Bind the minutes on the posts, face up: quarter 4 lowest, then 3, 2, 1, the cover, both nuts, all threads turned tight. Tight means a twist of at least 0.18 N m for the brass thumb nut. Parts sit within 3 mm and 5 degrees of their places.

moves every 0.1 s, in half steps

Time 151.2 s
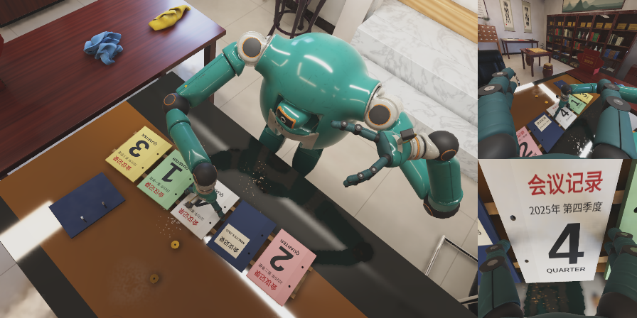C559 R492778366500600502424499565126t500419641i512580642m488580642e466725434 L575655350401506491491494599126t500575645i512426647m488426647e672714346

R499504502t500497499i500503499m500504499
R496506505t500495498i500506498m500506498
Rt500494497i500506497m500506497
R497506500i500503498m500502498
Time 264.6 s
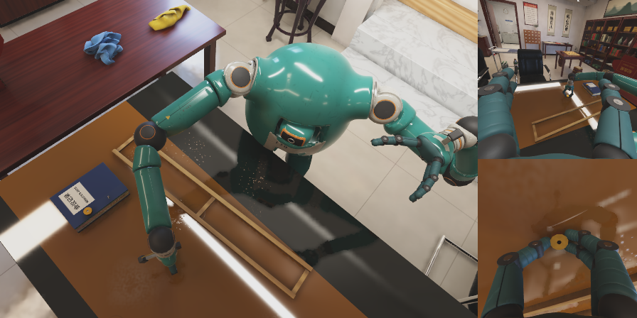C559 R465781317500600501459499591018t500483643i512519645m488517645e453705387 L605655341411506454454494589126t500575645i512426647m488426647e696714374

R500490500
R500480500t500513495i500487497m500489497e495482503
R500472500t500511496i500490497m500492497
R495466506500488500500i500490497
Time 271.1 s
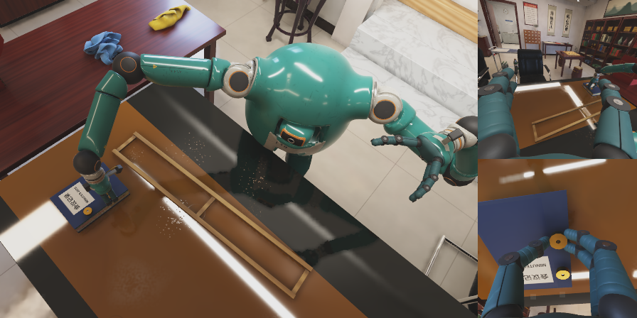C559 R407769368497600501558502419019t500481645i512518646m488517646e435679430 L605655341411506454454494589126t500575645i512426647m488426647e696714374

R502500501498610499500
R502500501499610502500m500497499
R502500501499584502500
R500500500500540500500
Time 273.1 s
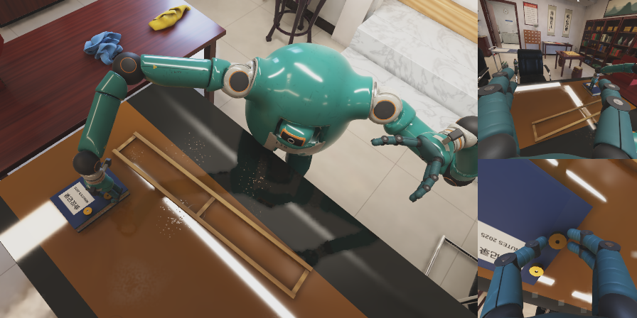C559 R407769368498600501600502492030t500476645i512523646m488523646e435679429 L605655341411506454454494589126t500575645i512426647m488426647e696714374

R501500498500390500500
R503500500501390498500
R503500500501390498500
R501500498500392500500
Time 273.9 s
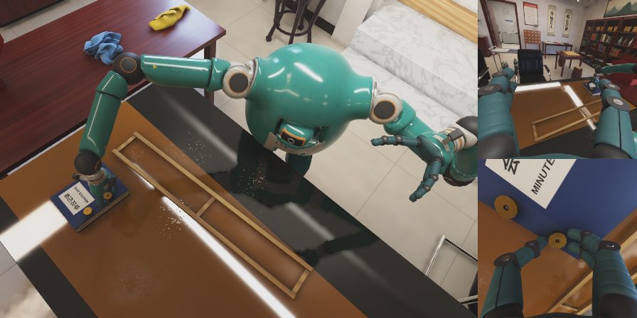C559 R408769368498600501501499600031t500475645i512523646m488523646e435680430 L605655341411506454454494589126t500575645i512426647m488426647e696714374

R502500501500392500500
R500500503500390500500
R500500503501390498500
R499500502501390498500e501496498
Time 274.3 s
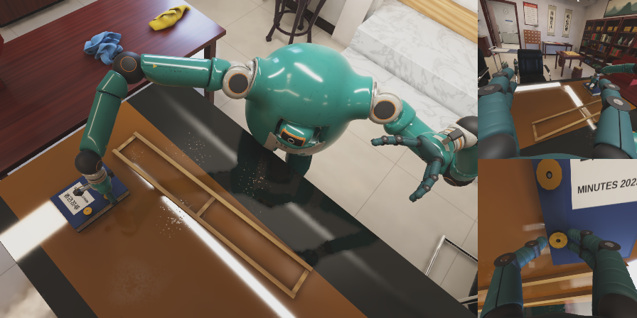C559 R408769369498600501427498568031t500475645i512523646m488523646e435680431 L605655341411506454454494589126t500575645i512426647m488426647e696714374

R499500502500392500500
R500498500500392500500
R500500503501390498500
R499502502501390498500
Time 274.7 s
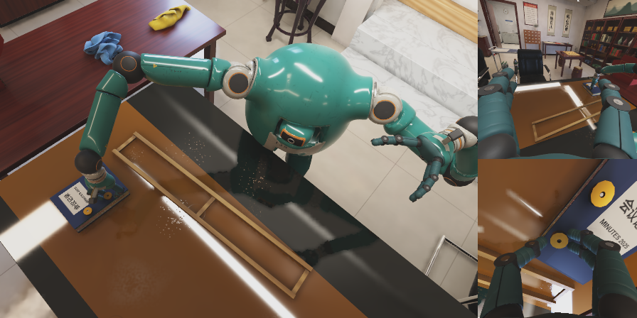C559 R408768369498600501400498493031t500475645i512523646m488523646e435679431 L605655341411506454454494589126t500575645i512426647m488426647e696714374

R497502500500390500500
R497500500500390500500
R497498500501390498500
R499500502501398498500
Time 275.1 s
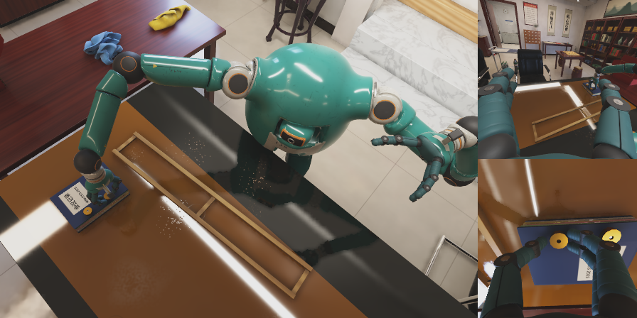C559 R407769369498600501437499423031t500475645i512523646m488523646e435680431 L605655341411506454454494589126t500575645i512426647m488426647e696714374

R501500498500436500500
R500500500
hold
hold
Rt500504500i500496500m500496500
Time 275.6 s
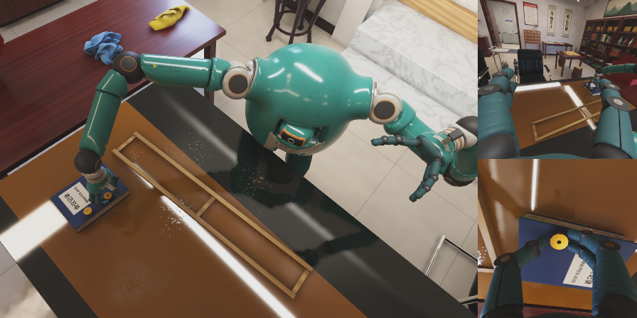C559 R407769369498600501452499412031t500475645i512523646m488523646e435680431 L605655341411506454454494589126t500575645i512426647m488426647e696714374

Ri500495500
Rt500504500m500496500
Rt500504500i500499500m500496500
Rt500501500i500498500m500499500
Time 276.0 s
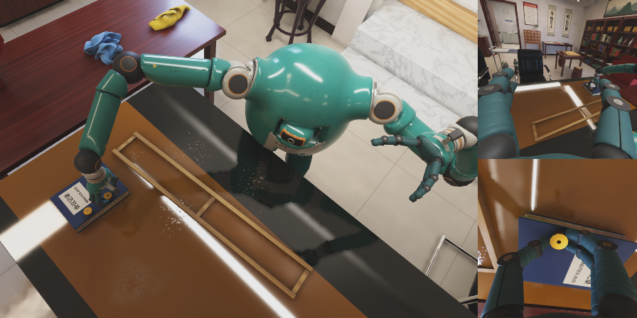C559 R407769369497600501452499412021t500481645i512520647m488519646e435680431 L605655341411506454454494589126t500575645i512426647m488426647e696714374

Rt500508497i500493498m500494498
Rt500514494i500487496m500490496
Rt500510496i500490496m500492497
R500500500500508500500t500511496i500489496m500492497
R500500500500546500500t500510496
R503498500500588500500t500512496m500491498
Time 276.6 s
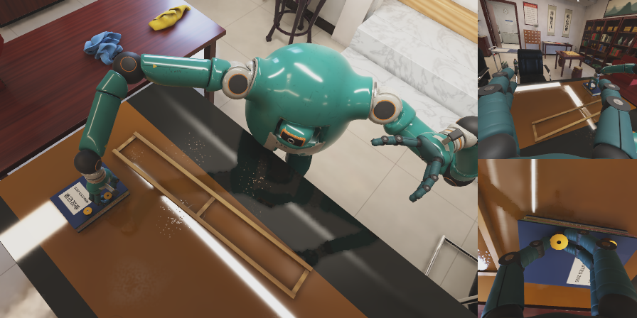C559 R407769369498600501440499420017t500483644i512518646m488517645e435680431 L605655341411506454454494589126t500575645i512426647m488426647e696714374

R503498500500606500500i500489497
R501500498499610502500e501494496
R501500498499612502500
R501500498500612500500t500510496i500490497m500493497
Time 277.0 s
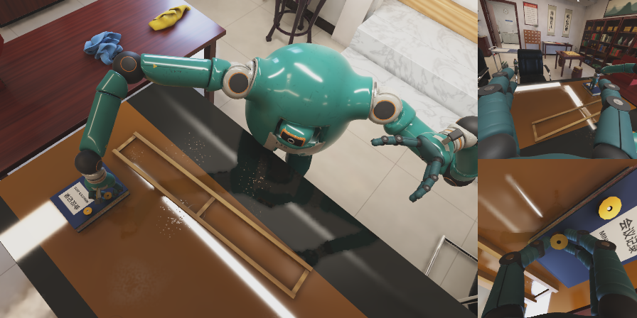C559 R408769369497600501401497490017t500483645i512518647m488517646e435679430 L605655341411506454454494589126t500575645i512426647m488426647e696714374

R500500497500610500500t500509497i500491497m500493498
R500500497499610502500t500508497m500494498
R500500497499612502500i500492497m500495498
R500500497499612502500t500507497
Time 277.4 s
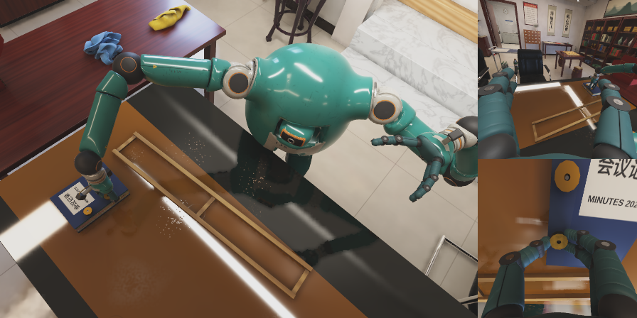C559 R408769368498600501425498566017t500483645i512518647m488517646e435680430 L605655341411506454454494589126t500575645i512426647m488426647e696714374

R500500497500612500500
R498500499500610500500
R498500499499612502500
R498500499499612502500t500509497m500494498
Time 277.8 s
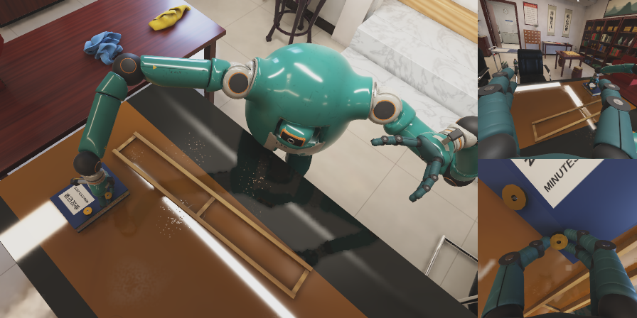C559 R408769368498600501500499600018t500482645i512518646m488517646e435680430 L605655341411506454454494589126t500575645i512426647m488426647e696714374

R498500499499612502500
R497500500499612502500i500491497
R497500500500610500500e501496496
R497498500500612500500
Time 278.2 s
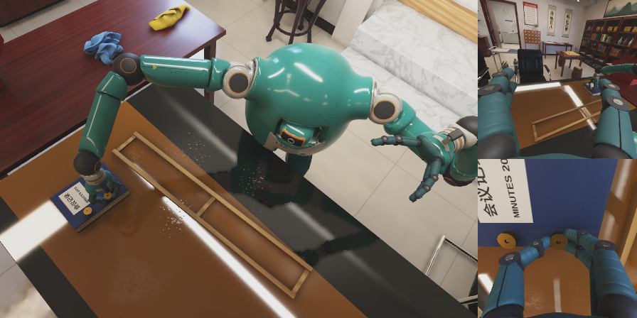C559 R407769368498600501574501567017t500483645i512518646m488517646e435680429 L605655341411506454454494589126t500575645i512426647m488426647e696714374

R497500500499612502500
R499500502499612502500
R499500502500610500500t500510496i500490497m500493498
R499500502500612500500t500508497i500492497m500494498
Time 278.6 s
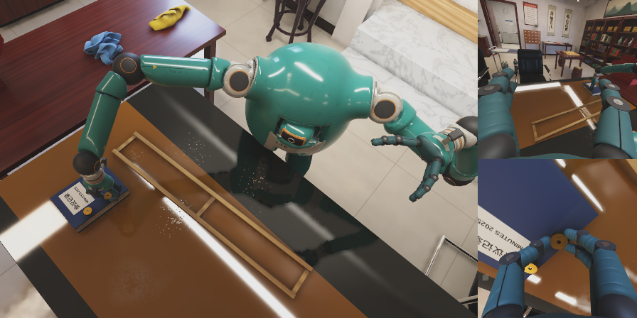C559 R407769368498600501600502491017t500483645i512518646m488517646e435680429 L605655341411506454454494589126t500575645i512426647m488426647e696714374

R500500503499612502500
R500500503499610502500
R500500503500612500500
R500500503500612500500
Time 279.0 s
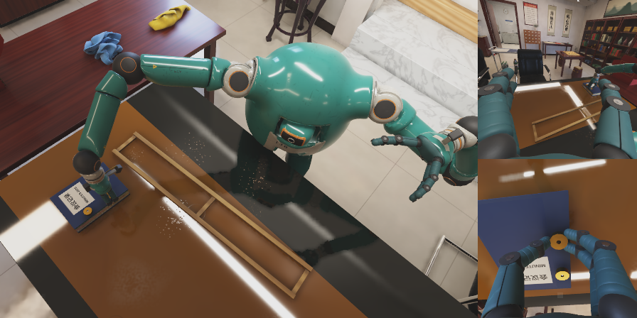C559 R407769369498600501559502420017t500483645i512518646m488517646e435679430 L605655341411506454454494589126t500575645i512426647m488426647e696714374

R502500501499612502500
R502500501499604502500
R502500501500566500500
hold
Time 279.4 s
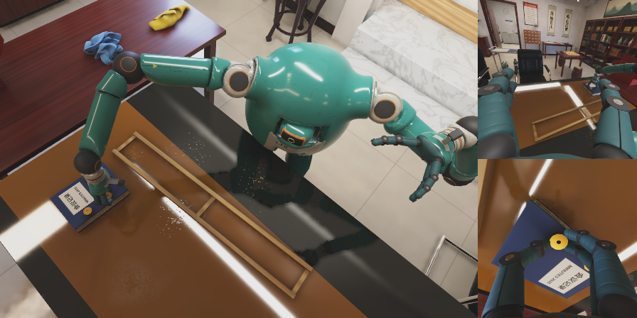C559 R407769369498600501494501400017t500483645i512518646m488517646e435679430 L605655341411506454454494589126t500575645i512426647m488426647e696714374

R500500500500504500500
hold
hold
R500498500500498500500t500507498i500494498m500496499
R500498500500494500500t500502499i500498499m500499499
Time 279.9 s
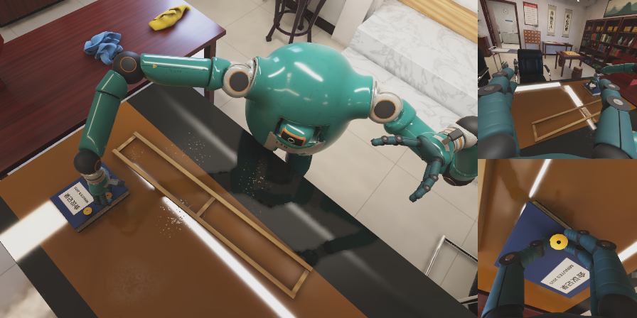C559 R407769369498600501493501400018t500483645i512518646m488517646e435679430 L605655341411506454454494589126t500575645i512426647m488426647e696714374

R500500500500488500500t500499500i500501500m500501500
R500500500500474500500t500498500i500502500m500502500
R500500500500440500500t500497500i500503500m500503500
R498500499501408498500t500497500i500503500m500504500e503496497
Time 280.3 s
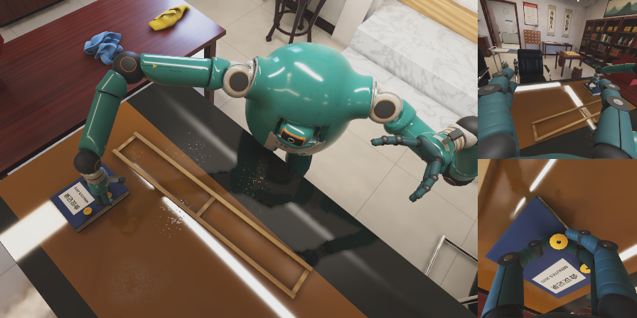C559 R407769369497600501517501402023t500480645i512521646m488519646e435679430 L605655341411506454454494589126t500575645i512426647m488426647e696714374

R498500499501396498500t500497500
R500498497500392500500
R501498498500392500500t500498500m500501500
R501502498501390498500m500501500
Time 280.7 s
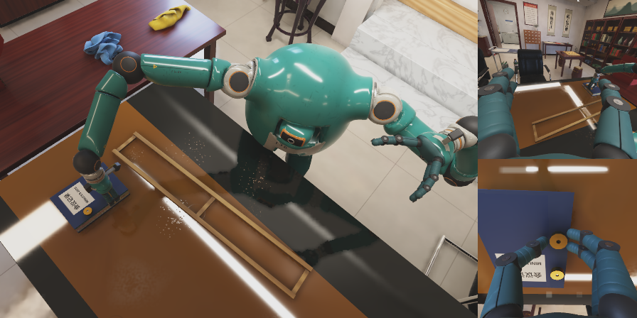C559 R407769368498600500583502444028t500477645i512523647m488522646e435679430 L605655341411506454454494589126t500575645i512426647m488426647e696714374

R500502497501390498500
R500500497500390500500t500499500
R501500498500390500500m500501500
R503500500500392500500i500501500
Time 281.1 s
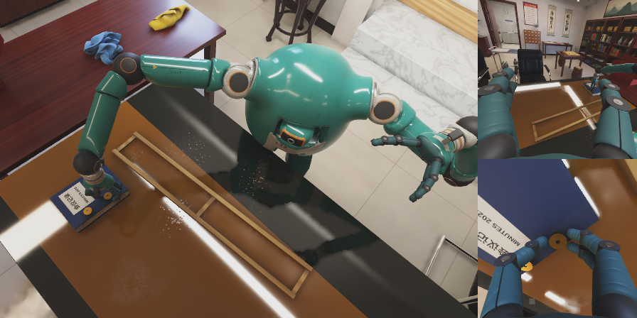C559 R407769368498600500597502522030t500476645i512523647m488523646e435680430 L605655341411506454454494589126t500575645i512426647m488426647e696714374

R502500501502390501500
R500500500500390500500
R503500500501390498500m500500501
R503500500501392498500
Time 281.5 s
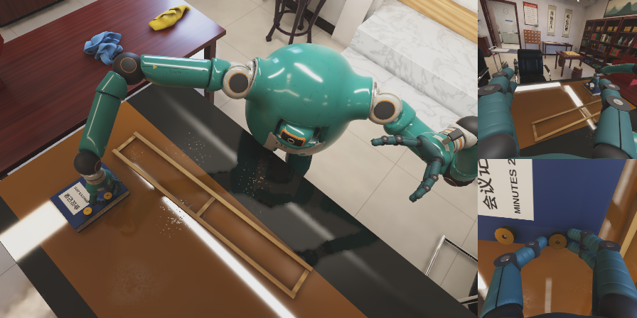C559 R408769368498600501550500587031t500476645i512524647m488523646e435680430 L605655341411506454454494589126t500575645i512426647m488426647e696714374

R503500500500390500500e501492498
R502500501500392500500
R500498500500392500500
R502504504503390500500
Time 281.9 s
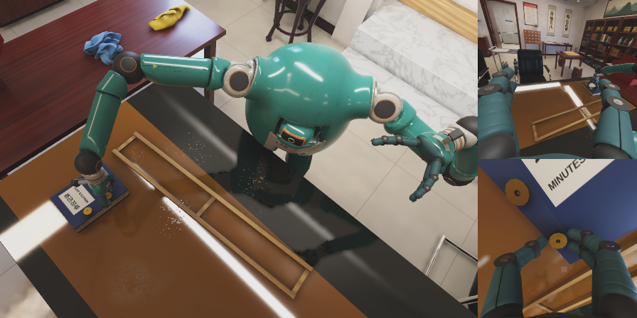C559 R408769368498600501471499596031t500476645i512524647m488523647e435679430 L605655341411506454454494589126t500575645i512426647m488426647e696714374

R500500503501388498500
R500500503501392498500
R499500502500392500500
R499500502500390500500
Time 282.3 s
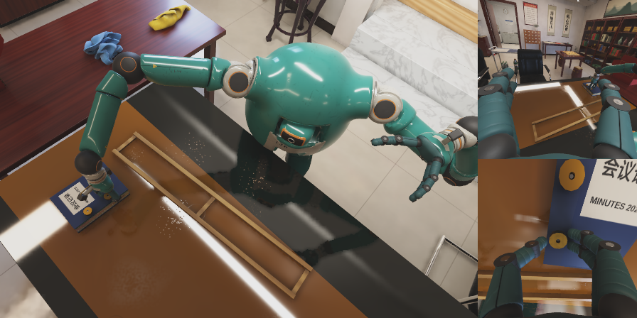C559 R408769369498600501410497543031t500476645i512524647m488523647e435679430 L605655341411506454454494589126t500575645i512426647m488426647e696714374

R499498502501390498500
R499500502501390498500
R500500500500390500500
R499500502500390500500
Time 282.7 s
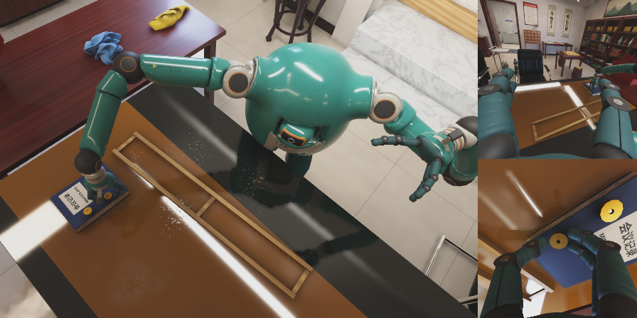C559 R408769369498600501407498463031t500476645i512524647m488523647e435680431 L605655341411506454454494589126t500575645i512426647m488426647e696714374

R499500502501392498500
R498500499501398498500
R498502499500436500500
hold
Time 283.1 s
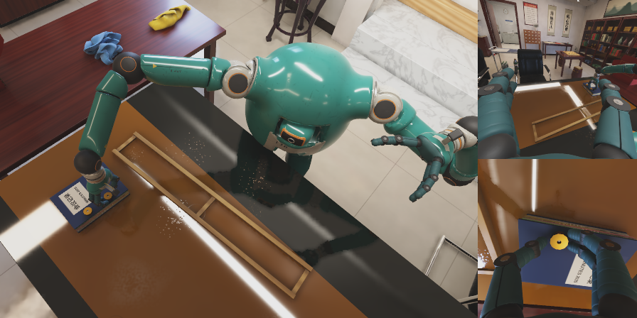C559 R407769369498600501451500413031t500476645i512524647m488523647e435680431 L605655341411506454454494589126t500575645i512426647m488426647e696714374

R500498500500496500500
hold
hold
Rt500503501i500496500m500495500
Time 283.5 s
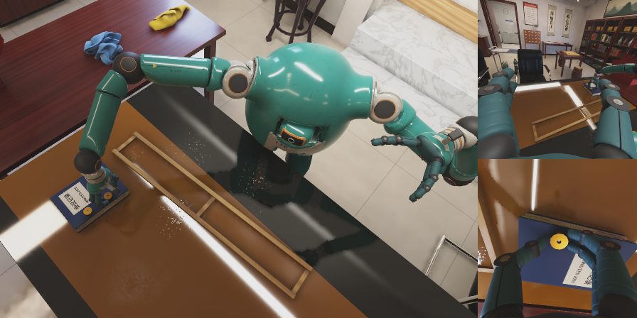C559 R407769369498600501453500412030t500476645i512524647m488523647e435680431 L605655341411506454454494589126t500575645i512426647m488426647e696714374

Rt500504501i500495500m500494500
Rt500504500i500495500m500494500
Rt500505500i500495500
Rt500505498i500497499m500495498
Rt500510496i500493497m500491496
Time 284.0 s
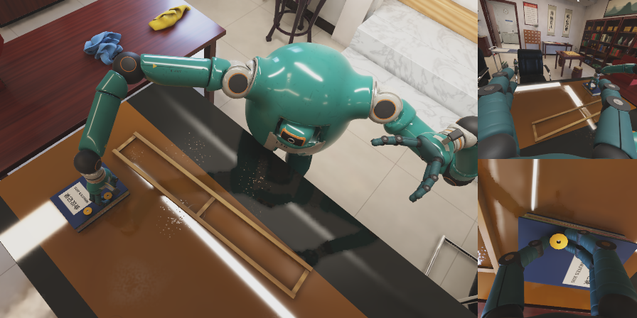C559 R407769369498600501452500412021t500481646i512519647m488518647e435680431 L605655341411506454454494589126t500575645i512426647m488426647e696714374

R500502500500508500500t500512495i500491496m500490496
R502500501500546500500t500510496i500492497
R503500500500588500500t500510496e503492500
R503500500500608500500t500511496i500491498m500490497
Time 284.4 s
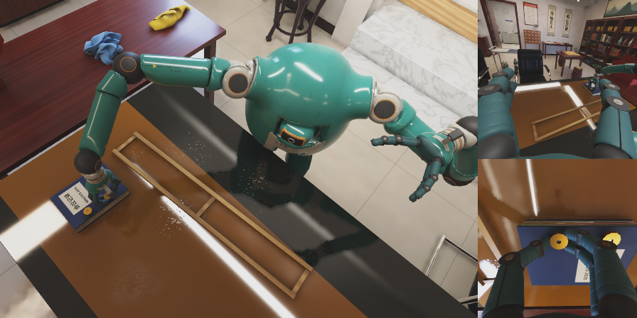C559 R408769369498600501426499433019t500482645i512518646m488517646e435680430 L605655341411506454454494589126t500575645i512426647m488426647e696714374

R503498500499612502500t500512495i500490497m500489496
R503498500499612502500
R503500497500612500500
R503500497500612500500t500512496
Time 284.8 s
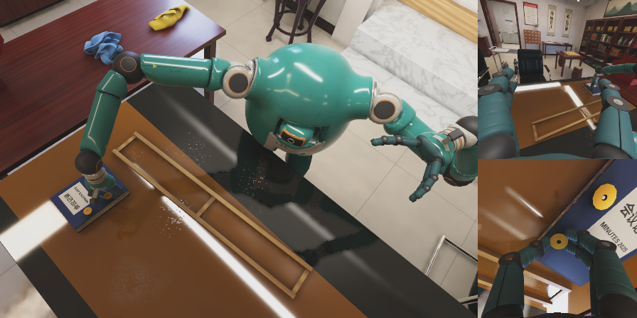C559 R408769369498600501401498510018t500482645i512518646m488517646e435680430 L605655341411506454454494589126t500575645i512426647m488426647e696714374

R503500497499612502500
R500500497499612502500
R500500497500612500500t500513495i500489496m500488496
R500500497500612500500
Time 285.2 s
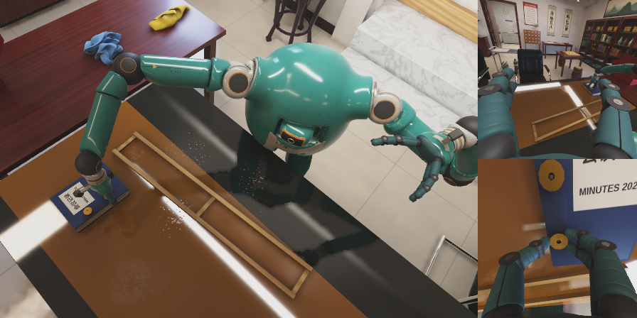C559 R408769368498600501441498581018t500482645i512518646m488517646e435680430 L605655341411506454454494589126t500575645i512426647m488426647e696714374

R500500497499612502500
R500500497499612502500
R498498499499612502500e501494493
R497498497499612502500t500509497i500492498m500491498
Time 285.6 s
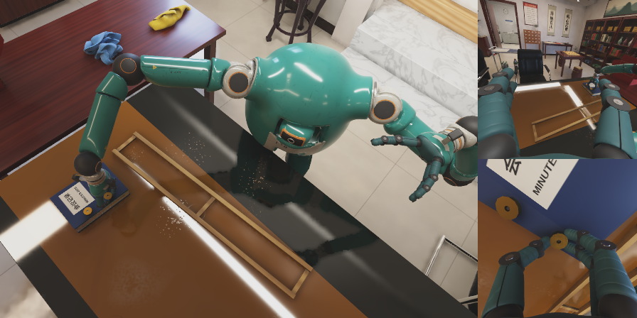C559 R408769368498600501521500598018t500482645i512518646m488517646e435680429 L605655341411506454454494589126t500575645i512426647m488426647e696714374

R497500497499610502500m500492498
R497500500500610500500t500510496i500491497m500491497
R497500500498612499500t500511496i500490497m500490497
R497500500499612502500t500510496i500492497m500491497
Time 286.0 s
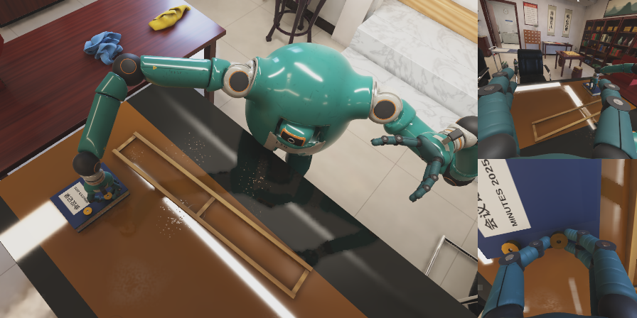C559 R407769368498600501586501550019t500482645i512518646m488517647e435680429 L605655341411506454454494589126t500575645i512426647m488426647e696714374

R499498502499612502500t500509497
R499500502499610502500
R499500502500612500500
R499500502500612500500
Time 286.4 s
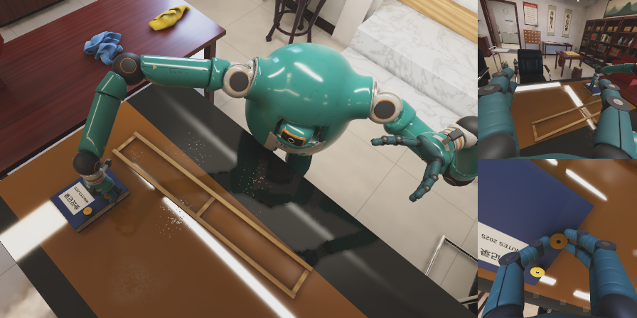C559 R407769368498600501595502469019t500481645i512518646m488517647e435680429 L605655341411506454454494589126t500575645i512426647m488426647e696714374

R500500503499612502500
R500500503499612502500
R500500503500610500500
R500500503500612500500
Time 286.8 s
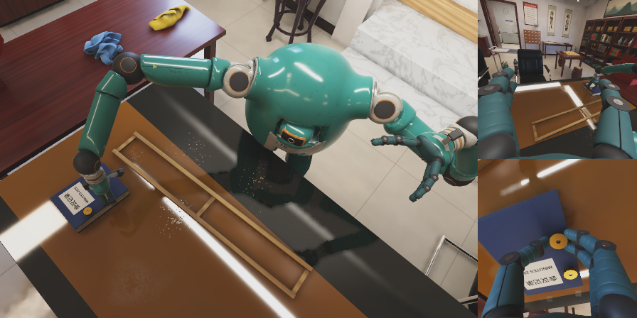C559 R407769369498600501541502409019t500481645i512518646m488517647e435679430 L605655341411506454454494589126t500575645i512426647m488426647e696714374

R500500503500604500500
R502500501500566500500
hold
hold
